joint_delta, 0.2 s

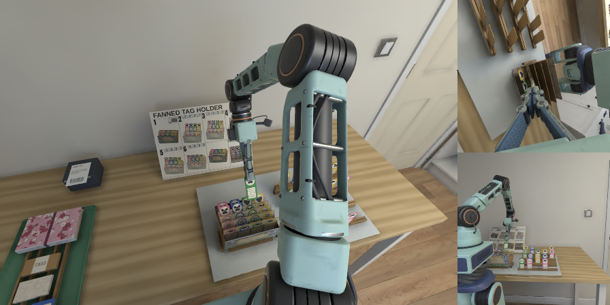R joints 25 48 26 87 -19 84 -82, 432 -74 207, -55 0 -83, -83 1 55, 0. Torso joints 443. Base. Head -15 45. Camera -1 114 782, 68 -18 -71, -26 -97 0

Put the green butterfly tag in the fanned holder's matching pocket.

R489521498505500489510499 B500500500 E500500
